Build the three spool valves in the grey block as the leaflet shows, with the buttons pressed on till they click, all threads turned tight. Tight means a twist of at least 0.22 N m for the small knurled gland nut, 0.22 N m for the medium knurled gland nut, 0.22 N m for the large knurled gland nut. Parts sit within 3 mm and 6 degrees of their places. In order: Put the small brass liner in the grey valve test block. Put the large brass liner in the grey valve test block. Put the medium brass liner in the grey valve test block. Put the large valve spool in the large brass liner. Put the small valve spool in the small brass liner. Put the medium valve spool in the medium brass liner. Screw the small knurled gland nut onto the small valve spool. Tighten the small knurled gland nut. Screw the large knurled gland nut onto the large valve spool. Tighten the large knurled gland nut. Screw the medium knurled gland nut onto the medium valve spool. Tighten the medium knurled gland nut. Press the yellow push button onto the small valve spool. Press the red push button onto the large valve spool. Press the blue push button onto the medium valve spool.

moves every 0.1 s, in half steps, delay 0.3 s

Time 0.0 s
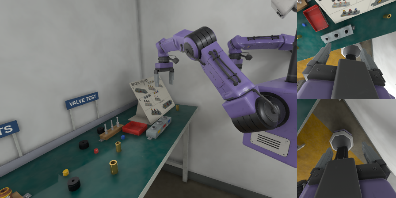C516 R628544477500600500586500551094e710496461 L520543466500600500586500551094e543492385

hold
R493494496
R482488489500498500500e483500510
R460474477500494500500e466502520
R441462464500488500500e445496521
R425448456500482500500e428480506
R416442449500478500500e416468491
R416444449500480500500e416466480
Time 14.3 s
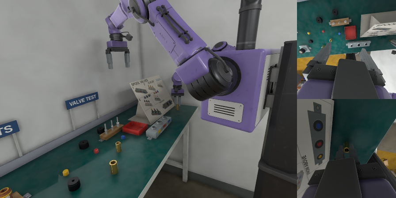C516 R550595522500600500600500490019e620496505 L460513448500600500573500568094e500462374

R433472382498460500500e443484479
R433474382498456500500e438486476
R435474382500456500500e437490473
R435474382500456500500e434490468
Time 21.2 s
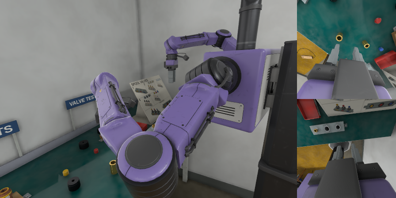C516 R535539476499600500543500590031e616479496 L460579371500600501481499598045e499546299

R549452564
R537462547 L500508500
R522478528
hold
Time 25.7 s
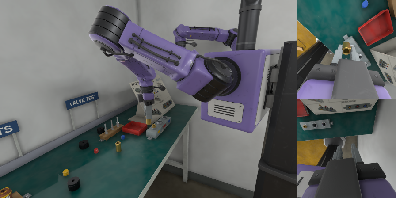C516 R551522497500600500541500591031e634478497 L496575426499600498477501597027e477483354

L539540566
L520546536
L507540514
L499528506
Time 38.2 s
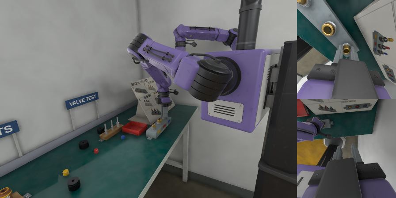C516 R551522497500600500541500591031e634478497 L519594466500600500477500597023e492493401

L500500500
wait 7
L500500500500500500512
hold
hold
hold
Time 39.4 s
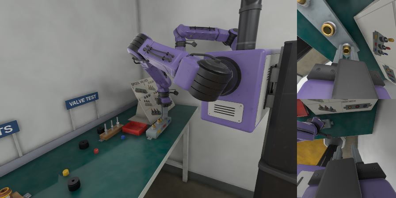C516 R551522497500600500541500591031e634478497 L519594466500600500477500597023e492493401

L500498500
L500486500
L500466500
L498436500
L497410497500500500489e496458468
L486388497e493452457
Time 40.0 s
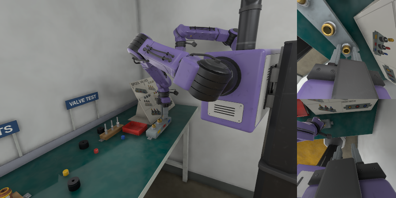C516 R551522497500600500541500591031e634478497 L519593466500600500477500597035e492492401

L473376493e490452450
L445382490e485458445
L419398485e476472440
L393428483e467490442
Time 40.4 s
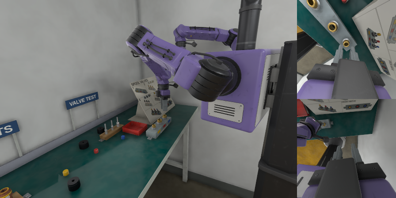C516 R551522497500600500541500591031e634478497 L519580466500600500477500597024e492485396

L375454480e464504447
L365472478e463514453
L364478475e465518458
L364480475e468520463
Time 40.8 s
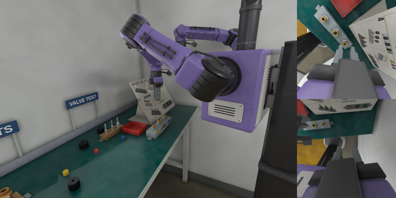C516 R551522497500600500541500591031e634478497 L506561464500600501477499597024e488480386

L364480475e473522470
L363482477e477526478
L363488477e479528486
L374516478e479536495
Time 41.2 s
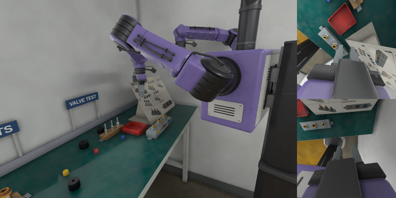C516 R551522497500600500541500591031e634478497 L483556460500600500477500597024e482482378

L388550479e479546503
L417588485e479554509
L447610490e482554512
L474606497e486548513
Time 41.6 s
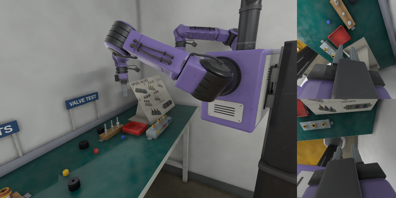C516 R551522497500600500541500591031e634478497 L459554456501600500477500597024e478487374

L490592499e491540510
L498564501e494530507
L502542500
L502522500
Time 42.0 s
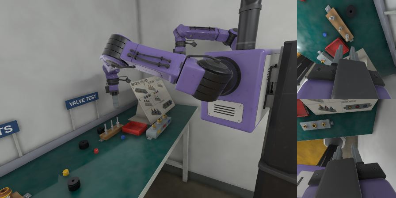C516 R550522497500600500541500591031e634478497 L447571453501600500477500597024e475497376

hold
hold
hold
L500508500
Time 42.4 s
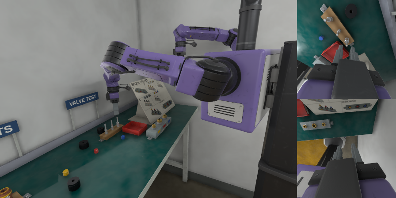C516 R551522497500600500541500591031e634478497 L447580453500600500477500597024e474501377

L500518500
L500532500
L500540502
L500542502
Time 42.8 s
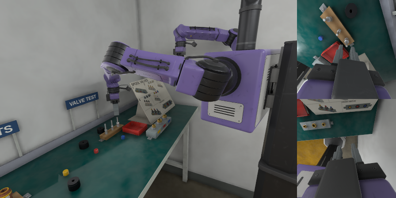C516 R551522497500600500541500591031e634478497 L447581453500600500477500597024e474501377

L502540500
L502530500
L500520500
L500510500
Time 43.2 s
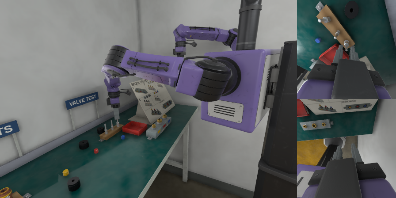C516 R551522497500600500541500591031e634478497 L447589454500600500477500597024e474505379

hold
hold
L500500500500500500476
hold
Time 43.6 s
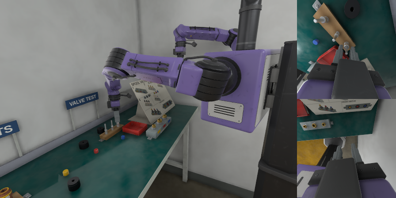C516 R551522497500600500541500591031e634478497 L447591454500600500477500597024e474506380

hold
hold
hold
hold
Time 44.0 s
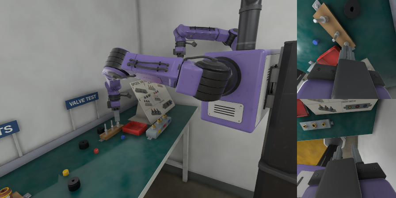C516 R551522497500600500541500591031e634478497 L447591454500600500477500597005e474506380

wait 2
L500492500
L500480500
L500464500e499488489
L505452497
L528446497
L557448496
L588458494
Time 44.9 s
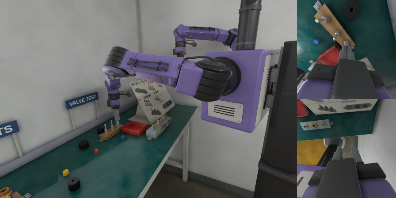C516 R551522497500600500541500591031e634478497 L447589454500600500477500597005e474504379

L607466493e507456479
L620474492e508460484
L622478490
L624480491
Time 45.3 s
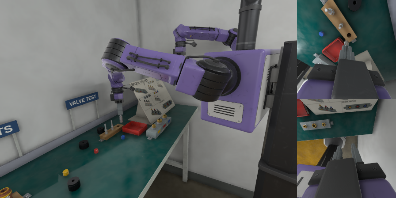C516 R551522497500600500541500591031e634478497 L455580453500600500477500597005e474498376

L624480493
L624482493e522464510
L622482492e524466512
L618486491e525470517
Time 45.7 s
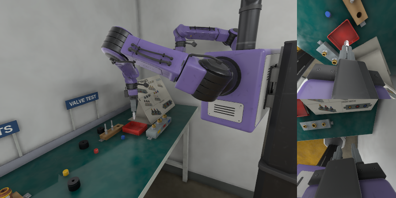C516 R551522497500600500541500591031e634478497 L476576452499600500477499597005e476490373

L610490491e526472521
L589502492
L563514496
L533522498
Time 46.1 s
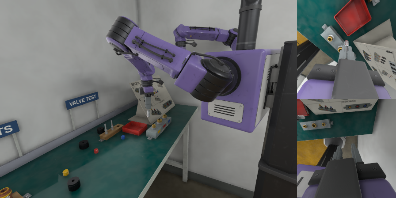C516 R551522497500600500541500591031e634478497 L497572451499600500477500597005e481483375

L515524500
L502518499
L500512500
L500506500
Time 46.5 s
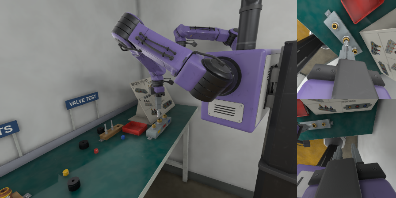C516 R551522497500600500541500591031e634478497 L510574450500600500477500597005e484481379

hold
hold
hold
L500502500
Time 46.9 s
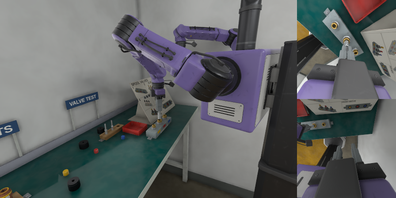C516 R551522497500600500541500591031e634478497 L510577450500600500477500597005e484482381

L502506500
L504508501
L502512500
L500512500
L500514500
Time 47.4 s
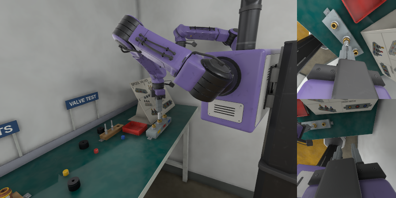C516 R551522497500600500541500591031e634478497 L510577450500600500477500597005e484482381

L500514500
L500514500
L500514500e495510503
L500512500e495512503
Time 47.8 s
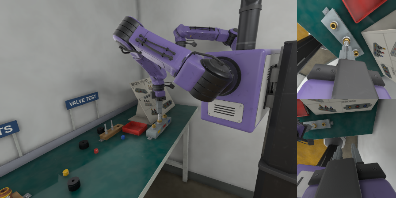C516 R551522497500600500541500591031e634478497 L511580450500600500477500597005e484483382

L500514500
L500514500
L500514498
L500512500
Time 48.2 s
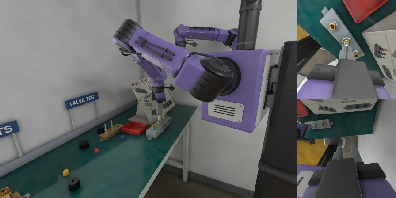C516 R551522497500600500541500591031e634478497 L511582450500600500477500597005e483484383

L500512500
L500514500
L500514498
L500514498
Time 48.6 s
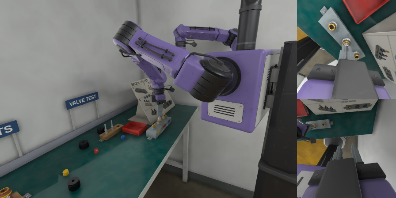C516 R551522497500600500541500591031e634478497 L511585450500600500477500597005e483485384

L500514500
L500514500
L500514500
L500510500
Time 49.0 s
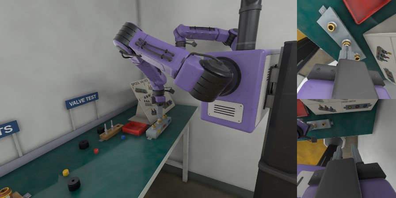C516 R551522497500600500541500591031e634478497 L511587450500600500477500597005e483486385

L500506500
hold
hold
L500502500500500500512
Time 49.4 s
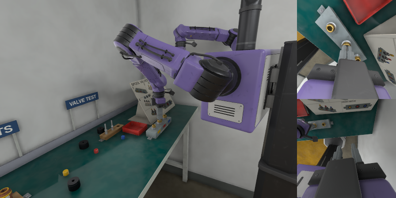C516 R551522497500600500541500591031e634478497 L511589450500600500477500597005e483487386

hold
hold
hold
L502494500
L502484500e496498493
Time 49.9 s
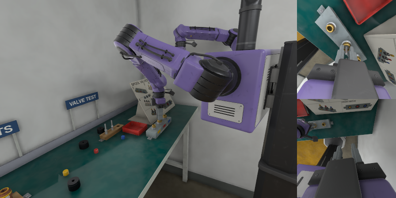C516 R551522497500600500541500591031e634478497 L511590450500600500477500597017e483487386

L500468500
L500454500
L482448497
L452448494
L416458491500500500506e475502446
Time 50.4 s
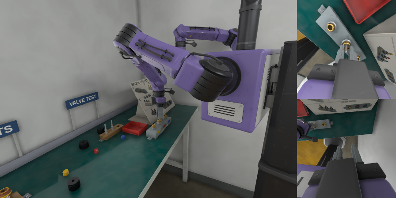C516 R551522497500600500541500591031e634478497 L511587450500600500477500597017e483487385

L388474488e467516444
L373486488e466526448
L367494486e470526455
L367496486e475528462
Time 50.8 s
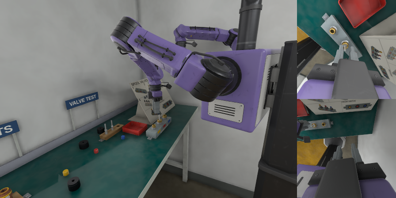C516 R551522497500600500541500591031e634478497 L504578449500600500477500597023e482484378

L367494486e479528470
L369494487e481528477
L368494484e484528483
L370496485e487528493
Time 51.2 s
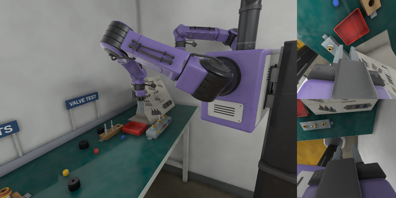C516 R551522497500600500541500591031e634478497 L481576447500600500477500597023e476488370

L375500486e489530501
L393508489e492530508
L417518493e493530513
L448524495
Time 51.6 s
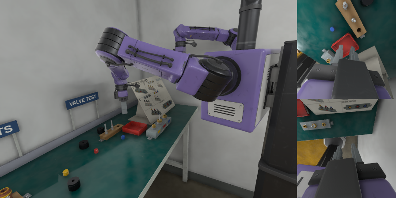C516 R551522497500600500541500591031e634478497 L458575444501600500477500597023e473493366

L475524500
L492518500
L500512500
hold
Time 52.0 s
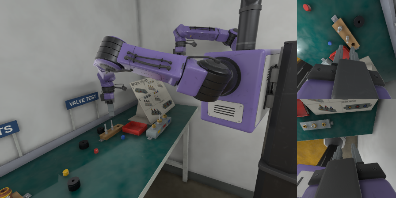C516 R551522497500600500541500591031e634478497 L442578442501600500477500597023e472499368

hold
hold
L500508502
L500518502
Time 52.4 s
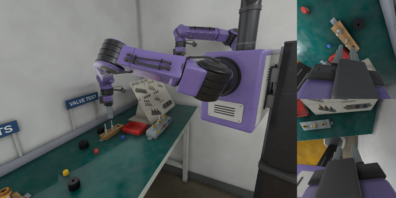C516 R551522497500600500541500591031e634478497 L441580442500600500477500597023e471500368

L500532502
L500540500
L500542500
L500538500
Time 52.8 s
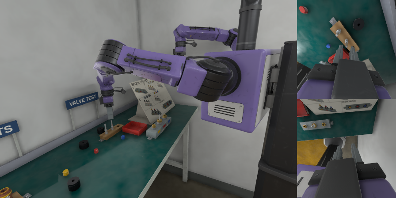C516 R551522497500600500541500591031e634478497 L441582443500600500477500597023e471500369

L500530500
L500522500
L500512500
hold
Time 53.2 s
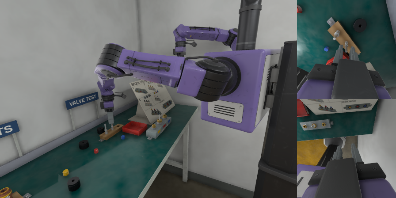C516 R551522497500600500541500591031e634478497 L441589443500600500477500597023e471503370

hold
L500500498500500500476
hold
L500500500
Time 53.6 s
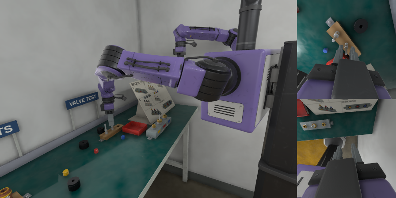C516 R551522497500600500541500591031e634478497 L441592443500600500477500597023e471504371

hold
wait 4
L500490500e498502493
L500478500
L500464500
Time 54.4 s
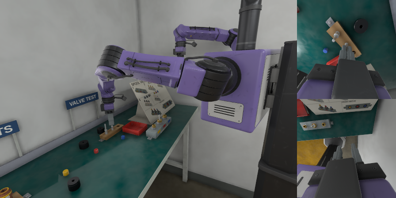C516 R551522497500600500541500591031e634478497 L441592443500600500477500597005e471504371

L504450499
L515434498
L532422496
L565432490e507454465
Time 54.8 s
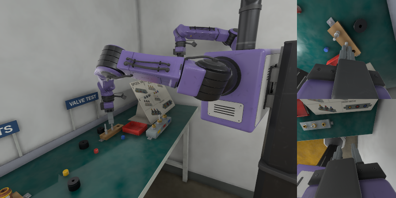C516 R551522497500600500541500591031e634478497 L441589443500600500477500597005e471504370

L593448485e507458458
L615470480e508462461
L623482480e510464468
L627492479e512466476
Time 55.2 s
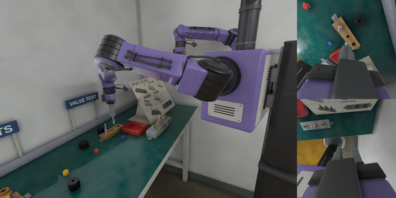C516 R551522497500600500541500591031e634478497 L446577442500600501477499597005e472496366

L627492479e512468485
L627492479e515468491
L625494479e515470498
L621498480e515472504
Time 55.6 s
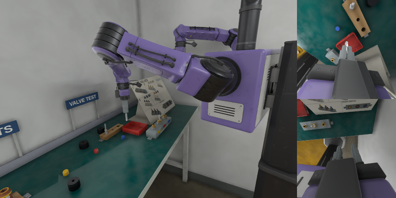C516 R551522497500600500541500591031e634478497 L466572439499600500477499597005e474490360

L612502481e515474512
L590510486e512482518
L565520490
L534526494
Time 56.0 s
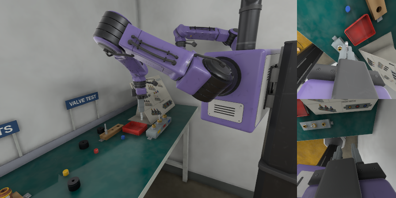C516 R551522497500600500541500591031e634478497 L488571435499600500477500597005e476484359

L515526498
L504520499
L500514500
hold
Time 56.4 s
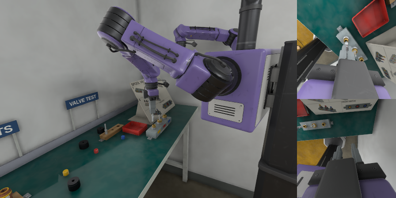C516 R551522497500600500541500591031e634478497 L501574433500600500477500597005e478482362

hold
hold
L500500500
L501504502
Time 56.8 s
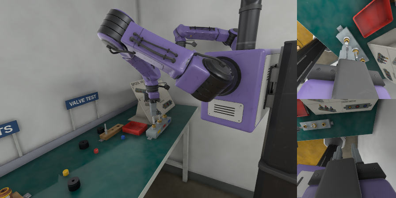C516 R551522497500600500541500591031e634478497 L501577433500600500477500597005e478482363

L501506502
L501510502
L500512500
L500514500
L500514498
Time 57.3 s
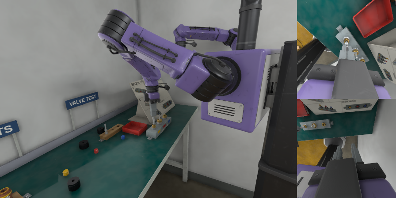C516 R551522497500600500541500591031e634478497 L501578434500600500477500597005e478483363

L500514500
L500514500
L500514500
L500514500e495512503
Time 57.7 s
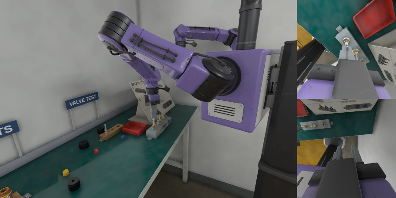C516 R551522497500600500541500591031e634478497 L501580434500600500477500597005e477483365

L500514500
L500514500
L500514500
L500514500
